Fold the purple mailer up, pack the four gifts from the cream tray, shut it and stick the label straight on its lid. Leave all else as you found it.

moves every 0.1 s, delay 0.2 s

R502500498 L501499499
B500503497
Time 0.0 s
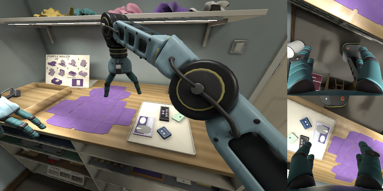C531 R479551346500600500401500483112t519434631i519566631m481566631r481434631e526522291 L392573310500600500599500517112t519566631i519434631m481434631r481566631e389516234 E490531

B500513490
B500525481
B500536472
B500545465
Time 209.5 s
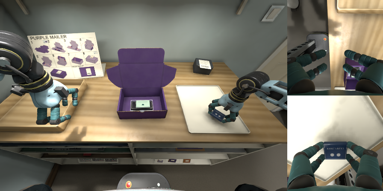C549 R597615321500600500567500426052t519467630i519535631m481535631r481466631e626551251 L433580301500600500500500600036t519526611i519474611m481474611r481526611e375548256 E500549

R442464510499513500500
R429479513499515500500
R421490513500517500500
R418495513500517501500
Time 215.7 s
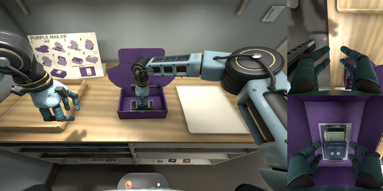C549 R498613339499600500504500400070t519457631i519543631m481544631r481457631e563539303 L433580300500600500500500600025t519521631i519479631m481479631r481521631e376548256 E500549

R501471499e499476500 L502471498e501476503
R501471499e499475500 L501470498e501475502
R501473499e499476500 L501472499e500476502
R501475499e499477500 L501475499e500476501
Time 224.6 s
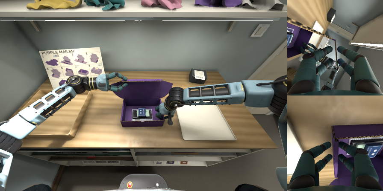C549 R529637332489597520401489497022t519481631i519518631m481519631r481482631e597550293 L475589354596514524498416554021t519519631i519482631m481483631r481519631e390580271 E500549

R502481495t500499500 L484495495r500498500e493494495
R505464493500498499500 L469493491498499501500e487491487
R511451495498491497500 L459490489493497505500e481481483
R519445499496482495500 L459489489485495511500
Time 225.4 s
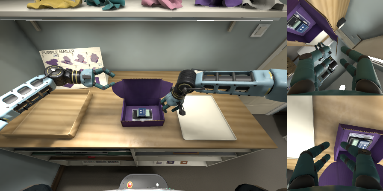C549 R538614334492599512405496469025t519479631i519521631m481520631r481479631e604540287 L458584351589538524504440580025t519521631i519479631m481480631r481520631e382566266 E500549

R523464537494449498500 L480492500461486529500
R515472541498449506500 L482495503462486530500
R510480547499449512500 L488507512468489533500
R506485550501450515500 L494520523474492537500
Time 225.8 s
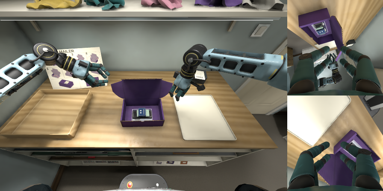C549 R546602343495600500433496426025t519479631i519521631m481520631r481479631e602538288 L451583351571569514504477597025t519521631i519479631m481480631r481520631e383559271 E500549

R503488549501454515500 L500529529481497537500
R502491542501460513500 L503531529487499532500
R500494527501473509500 L504522519493500522500
hold
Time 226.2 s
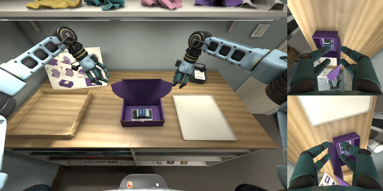C549 R547596361479597490491488401025t519479631i519521631m481520631r481479631e590543296 L448591359535593492498509600025t519521631i519479631m481480631r481520631e402552291 E500549

L502503500500501505500
hold
R500499498501500500500
hold
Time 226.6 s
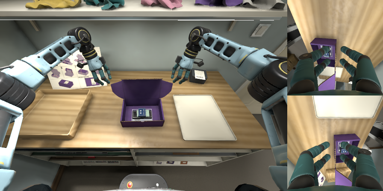C549 R547595364476596488503488401025t519479631i519521631m481520631r481479631e586544298 L448594361525596490497511599025t519521631i519479631m481480631r481520631e408551295 E500549

R497504499t500501499i500497499m500498499r500503499 L504504499t500499500i500502500m500502500r500498500
R490510497t500505498i500490497m500491497r500509497 L510510498501500500500t500495499i500508498m500508498r500491498
R483516495t500501500i500497499m500497499r500503499 L516516497t500499500i500502500m500502500r500497500
R480519495501500500500t500505499i500492498m500492498r500508498 L519520497t500494498i500509497m500509497r500491497
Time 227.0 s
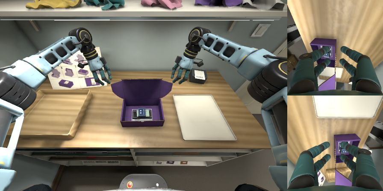C549 R546596365476596488503489401023t519480630i519519631m481519630r481481630e585544298 L449595361525596490497511599024t519520631i519480631m481481631r481519631e408551295 E500549

R480520495t500500502i500503502m500503502r500497502 L520521497t500499500i500502500m500502500r500498500
R480520495t500502500i500496500m500497500r500503500 L520521497501500500500t500495499i500508498m500508498r500492498
R483516496t500501501i500499502m500500502r500500502 L516517498t500499502i500501502m500500502r500499502
Rt500504500i500497501m500498501r500502501 L510510498t500498502i500501502m500501502r500499502
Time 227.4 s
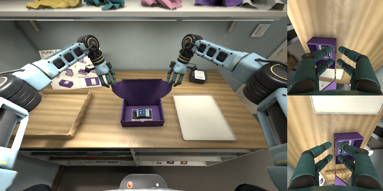C549 R539603363476596489503489401015t519483631i519515630m481515630r481485630e584547299 L456603361524597491497510599012t519515630i519487629m481488629r481512629e410555296 E500549

Rt500503501i500497501m500498501r500502501 Lt500498501i500501502m500500502r500499502
Rt500504500i500495500m500496500r500504500 Lt500495500i500503501m500503501r500496501
R500500498500499500500t500504500i500495500m500496500r500504500 Lt500494500i500505500m500504500r500495500
Rt500505500i500495500m500496500r500504500 Lt500495500i500505500m500505500r500495500
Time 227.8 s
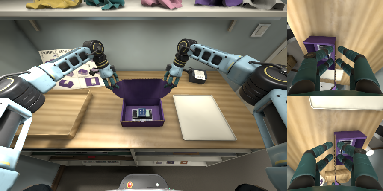C549 R536606363476596489503490401009t519487631i519511631m481513631r481487631e583548300 L458606361524597491497510599008t519513631i519489631m481489631r481510631e411556296 E500549

Rt500504500i500495500m500496500r500504500 Lt500495500i500505500m500505500r500499500
Rt500505500i500499500m500496500r500504500 Lt500498499i500504498m500504498r500495498
Rt500499500i500500499m500496500r500499500 Lt500493496i500511494m500511494r500487493
Rt500503498i500493497m500495498r500505498 Lt500489494i500518490m500517490r500480489
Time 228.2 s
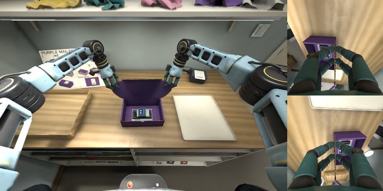C549 R536606363476596489504489401000t519491631i519507632m481508631r481491631e583548300 L458606361525597491497510600000t519508632i519492632m481492632r481508632e411556297 E500549

Rt500508496i500484493m500488494r500513494 Lt500488494i500519490m500518490r500480489
Rt500513494i500479489m500483490r500519490 L500499498
R500499496501507500500r500519490e504495499 L501499496500494501500
R500498491501518498500i500481490 L501498491500483502500
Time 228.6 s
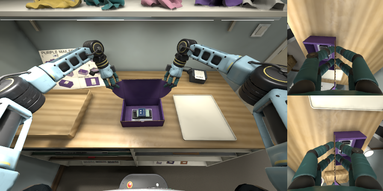C549 R536606363476596489504489401000t519492631i519506631m481507631r481492631e583548300 L458606361525597491497510599000t519507630i519493631m481493631r481507631e411556296 E500549

R499497487499528498500 L503498487499473502500
R497497484496534498500 L504498485497466501500
R496497485492536500500 L505498485492464499500
R494498486488536503500 L506498487487464496500
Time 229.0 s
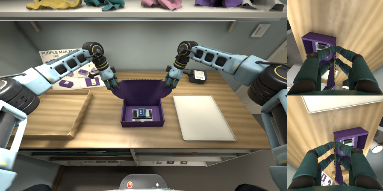C549 R536606360476597495477489403000t519492631i519505631m481507630r481493630e588546297 L459606358524597497471510595000t519507630i519494631m481493631r481506631e406556294 E500549

R493499488485536506500 L508499488485464493500
R492499488484536509500 L509499489484464490500
R491498489485536511500 L510499489486464488500
R490498489486536513500 L510499490487465486500
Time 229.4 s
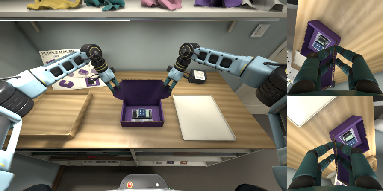C549 R534606356469595492441474424000t519492630i519506631m481507630r481493630e592546295 L461606354531595494436526572000t519507630i519493631m481492631r481506631e403557292 E500549

R489499490488536515500 L511500491489465485500
R489500491490536516500m500482490r500517491 L512500492491464483500t500490495m500520489
R488500492493536517500 L513500493494464483500
R487499493495536517500 L513500493496464483500e477504478
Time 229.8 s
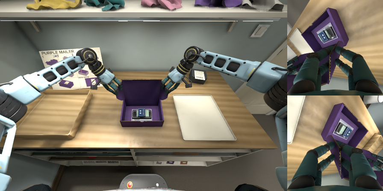C549 R531606353454589494422457455000t519493630i519507632m481508631r481493630e596547293 L464606352546589497420543542000t519506630i519492631m481492631r481506631e399559289 E500549

R487499494497536514500e522498482 L513500494498464486500e479502479
R487499495499535510500 L513500496500465489500t500491496i500520488r500483491e484500483
R491499497500522506500t500511496i500478488m500479489r500515493 L509500498500478493500e492500491
R498499499500501502500 L501499499500500498500
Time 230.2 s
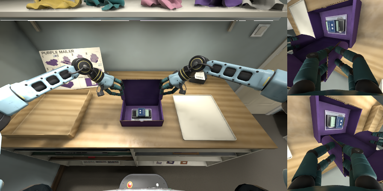C549 R526605352443581515418443496000t518492630i519508632m481510632r481494630e606547286 L469605351556581519418557500000t519507629i519491632m481489632r481506630e390560280 E500549

R506498500500481499500 L494499500499519502500
R510499502499469497500 L490499502499531504500t500490497r500484492
R512499502500465494500t500505498i500488495m500489495r500508497 L489499502500535506500t500495499i500511495m500512495r500492497
R511498503503464491500t500499500i500501500m500501500r500500499 L489498502502537509500t500501500i500499500m500499500r500501500
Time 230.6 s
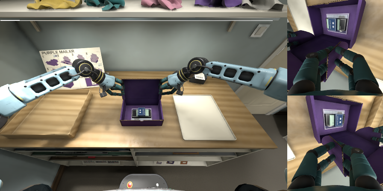C549 R527605353445582513417446492000t518493630i519508632m481510632r481494630e605546287 L469605351554583516416554504000t518507629i519492631m481490632r481505630e391560281 E500549

R510498503506465490500t500497500i500503500m500504500r500498500 L489498502504535511500t500503500i500497500m500496500r500502500
R509498503507467489500t500495500i500505500m500506500r500496500 L490498503506533512500t500505500i500496500m500494500r500504500
R508499502505474491500t500489500i500514499m500511500r500490500 L492499502505526510500t500512501i500488500m500488500r500512500
R505500501503484494500t500487501m500511500r500486500 L495499501503516507500t500513501i500488499r500516500
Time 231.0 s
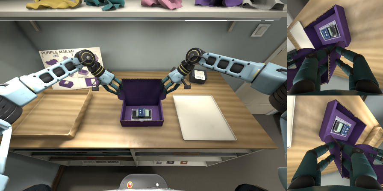C549 R531605354455589493423457452005t519490630i519510632m481512631r481491630e597547292 L464605352545589496421542543004t518509629i519489632m481487632r481508630e399558289 E500549

Ri500509499m500507500 Lt500509501i500491499
Rt500496500r500494500 Li500497500m500498500r500506501
R504494495501499499500r500498500 L497494495501501500500i500499500m500500499
R510484489501498499500r500500501 L492484489501502501500r500499500
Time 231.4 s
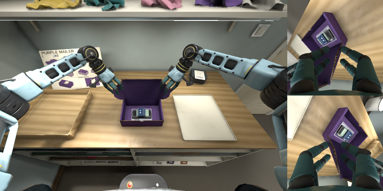C549 R532605354460591490429462441028t519478631i519522632m481522632r481479630e594547294 L463605352539592492425537555027t518521631i519478631m481478632r481522630e401557291 E500549

R516475484501497499500t500500501 L485476483501503501500r500499500
R521470481501496499500i500499500 L480471480501504501500
R530473483501497499500t500494500i500505499m500506499r500494500 L471474482501504501500t500506500i500494500m500494500r500506500
R543480489i500505500 L458480486r500506500
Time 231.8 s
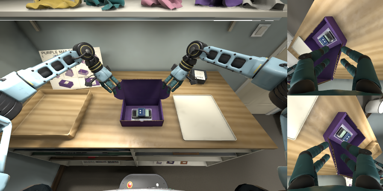C549 R536600351462592490430464439029t519477631i519523631m481522632r481478631e597545292 L460600349538592493426535557027t518522631i519478631m481478631r481522631e398556288 E500549

R544492497504494505500t500496500i500505500 L456491494505506495500
R531505505512487516500m500502500 L469504503513513484500
R514515510520480527500 L485515510521520475500
R502521515525476533500 L498521515526524469500
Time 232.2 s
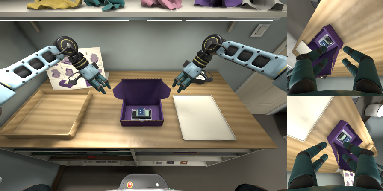C549 R549595349457590492437464432039t519472631i519527631m481528631r481472631e607544284 L446595346543590495433535565039t518527631i519472631m481473631r481528631e389555280 E500549

R496524518527475535500 L504524518529526467500
R493526520528475536500 L506526520530526465500
R492525519527476535500 L507526520529524467500
R492523517525479532500 L507524518526521470500
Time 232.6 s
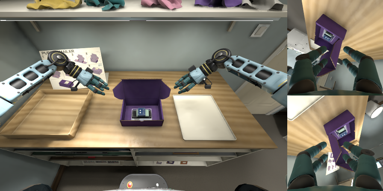C549 R548601354430571498470467411040t519472631i519528631m481528631r481472631e610553282 L447601351570572502465532588039t518528631i519472631m481472631r481528631e387562276 E500549

R493518512519484525500 L506518513520516477500
L504510506512509486500
R498504501505497506500 L502504501
hold
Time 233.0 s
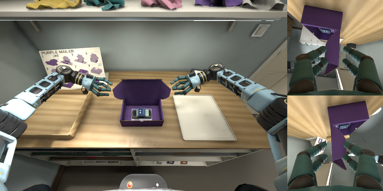C549 R545607359411544493501487401040t519472631i519528631m481528631r481472631e602567287 L449608357589545498496512599039t518528631i519472631m481472631r481528631e394573280 E500549

hold
hold
hold
hold
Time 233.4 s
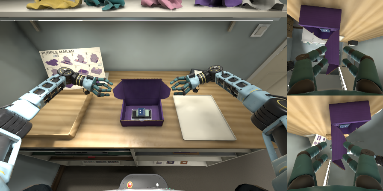C549 R545608360410542493503490401040t519472631i519528631m481528631r481472631e600569288 L450608357591542498498509600039t518528631i519472631m481472631r481528631e396574282 E500549

R499499499 L500499499
L499499499
hold
hold
hold
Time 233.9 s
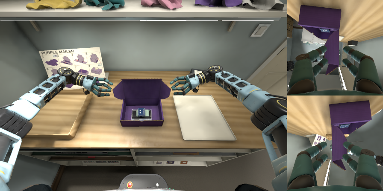C549 R545608360410542493502489401040t519472631i519528631m481528631r481472631e600569288 L450608357591542498497510600039t518528631i519472631m481472631r481528631e396574282 E500549

R490500498502500500500 L510499499501500500500
R480499497503501500500 L520498500502501500500
R474499496e501499499 L526498500
R474499497502501501500e499498500 L526499500502501500500
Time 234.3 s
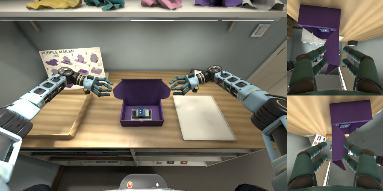C549 R543608360410542494502490400040t519472631i519528631m481528631r481472631e600569288 L451608358591542498498509600039t518528631i519472631m481472631r481528631e396574282 E500549

R475499498 L524499499
R477500498 L523499499m500499500
R477499498m500501500 L522499499
R478499498 L521499499
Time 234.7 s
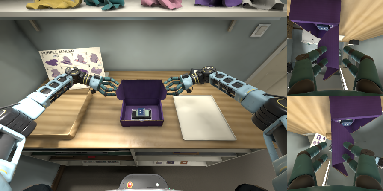C549 R534608359409542495502492400040t519472631i519528631m481528631r481472631e600568288 L461608358591542498499507600039t518528631i519472631m481472631r481528631e398575284 E500549

R478499498 L521499499
R478499498 L522500499
R478499498m500501501 L521500499
R479499498 L521499499
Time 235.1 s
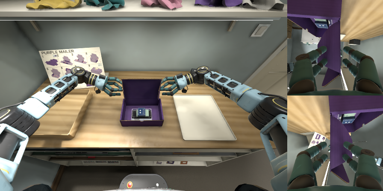C549 R527608359409542495502492400040t519472631i519528631m481527631r481472631e599569289 L467608358591542498499507600039t518528631i519472631m481472631r481528631e399576284 E500549

R479500498 L522499499m500500501
R480500499t500505500i500495500r500505500 L521499499t500496500i500505500m500499501r500495500
R485500501 L514500500
R492500502t500505500i500495500r500505500 L508500502t500496500i500505500r500501500
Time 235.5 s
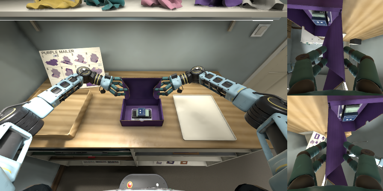C549 R519608359409542495502493400038t519473631i519527631m481529631r481472631e596569291 L475607358591542498499507600038t518527631i519473631m481471631r481528631e402577286 E500549

R497499502t500505500i500495500r500505500 L503500503t500496501i500505500r500502500
R499499503t500505500i500495500r500505500 L501500503t500496501i500505500m500501500
R500499503t500506500i500495500r500499500 L501500503t500495500i500505500
R500499503t500500499i500495500r500499500 L500500503t500494500i500505500
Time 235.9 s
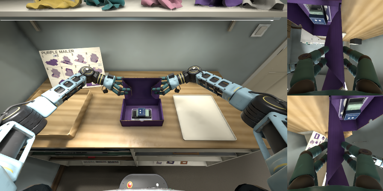C549 R517608360409542495502493400025t519480631i519521631m481529632r481478631e594569292 L477608359591542498499507600026t518522632i519479631m481470632r481528631e404577287 E500549

R500500503t500509497i500485495m500484496r500515496 L500500503t500499500i500502500
R500500502t500518492i500471486m500469489r500530487 L500499502t500490496i500515494m500517495r500485496
Rt500526487i500464478m500461481r500538479 Lt500481491i500529485m500532488r500470489
Rt500519490i500472482m500473485r500528483 L500499500t500475487i500535478m500540481r500462481
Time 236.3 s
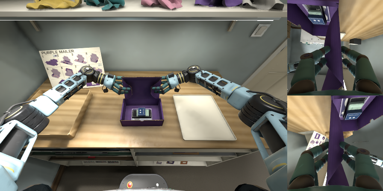C549 R517608362409542495502492400008t519488629i519512629m481516629r481487629e593569293 L477608361591542498499507600018t518518631i519483631m481473631r481525631e405577288 E500549

Rt500514493i500475484m500480489r500522487 Li500526484m500526487r500474486
Rm500479488 Lt500480490i500525485m500520489r500478488
hold
Lm500521489
Lt500481490i500526484m500521488
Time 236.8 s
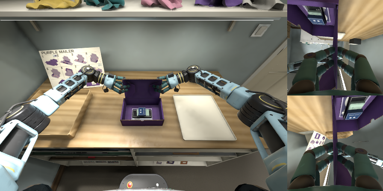C549 R517608362409541495502492400001t519491627i519509628m481511627r481491627e592569293 L477608361591542498499507600000t518509628i519494627m481491626r481509626e405577288 E500549

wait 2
R502499498t500507496i500487493m500489494r500512494 L499499497t500490495i500514493m500511494r500488494
R503499496t500501500i500501500m500499500r500499500 L498499496t500499500i500500499m500499500r500499500
R503499495t500498500i500502500m500502500r500498500 L498499495t500502500i500498500m500498500r500502500
R504499495t500496500i500504500m500504500r500496500 L497498494t500504500i500496500m500496500r500504500
R503499495t500491501i500509501m500509501r500491501 L498498494t500510500i500489501m500490502r500510501
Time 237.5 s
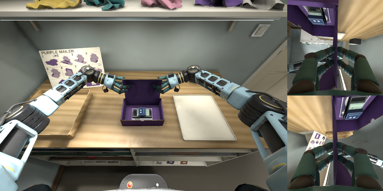C549 R517608361409541495502493400003t519490628i519509628m481512627r481490628e593569293 L477608361591542498499507600001t518510629i519493628m481490626r481510627e405577288 E500549

R502499495t500488502i500513502m500512502r500488502 L498499494t500513501i500485502m500486503r500513502
R502499496t500488502i500510502m500513503r500487502 L499499496t500513502m500485504r500514503
R502499497t500494502m500512503r500489502 L498499497t500506502i500493502m500486503r500513503
R508499498i500503501m500509502r500496501 L493499498t500501500i500497501m500490502r500504501
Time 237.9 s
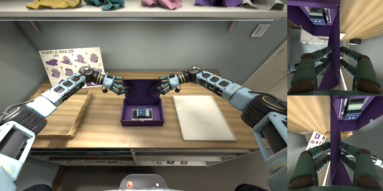C549 R518608360409542496502493400021t519481629i519518629m481521628r481481629e594569292 L476608359591542498499507600021t518520629i519483629m481480628r481520629e403577287 E500549

R515499498i500502501m500506502r500501501 L485500499t500498500i500498501r500498500
R520499499m500503501 L480500499m500497501r500495500
R522500499m500500501 L477499498m500500501
R523500499m500497500 L476499498m500503500
